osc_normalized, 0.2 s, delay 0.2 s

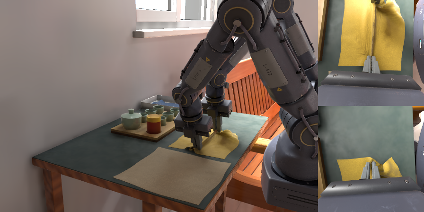R 373 -58 18, -1 -31 -95, -100 2 0, 6. L 375 136 17, -1 -43 -90, -100 1 0, 2. Base. Camera 31 1024 411, 47 -84 -27, -87 -49 0

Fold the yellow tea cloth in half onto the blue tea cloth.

[-0.001, -0.002, 0.043, 0.000, 0.000, 0.000, 0.90, 0.002, 0.005, 0.039, 0.000, 0.000, 0.000, 1.00, 0.000, 0.000, 0.000]
